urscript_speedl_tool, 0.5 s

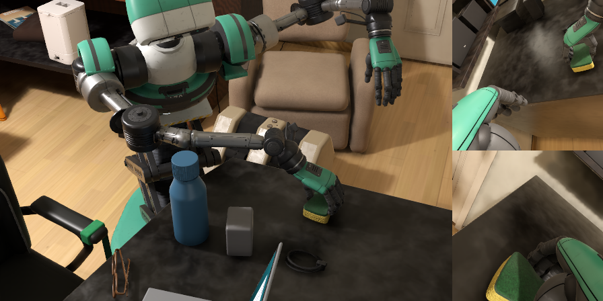R 220 953 1065, 14 99 -2, 93 -14 -35, 42, tips 17 18 125, 21 82 125, 4 69 127, -13 70 122, -28 71 109. L 373 762 1301, -1 100 1, -10 -1 100, 96, tips 16 12 123, 21 -106 124, 4 -106 125, -13 -106 122, -28 -104 103. Camera 979, -2 59 81, 100 3 0

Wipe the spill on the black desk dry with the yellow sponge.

speedl(in_tool([-0.001, -0.001, 0.004, 0.00, 0.00, 0.00]), a=5) # right
rq_move(183) # right
set_thumb([0.000, 0.000, 0.000]) # right
set_index([0.000, 0.000, 0.000]) # right
set_middle([0.000, 0.000, 0.000]) # right
set_ring([0.000, 0.000, 0.000]) # right
set_little([0.000, 0.000, 0.000]) # right
speedl(in_tool([0.000, 0.000, 0.000, 0.00, 0.00, 0.00]), a=5) # left
rq_move(0) # left
set_thumb([0.000, 0.000, 0.000]) # left
set_index([0.000, 0.000, 0.000]) # left
set_middle([0.000, 0.000, 0.000]) # left
set_ring([0.000, 0.000, 0.000]) # left
set_little([0.000, 0.000, 0.000]) # left
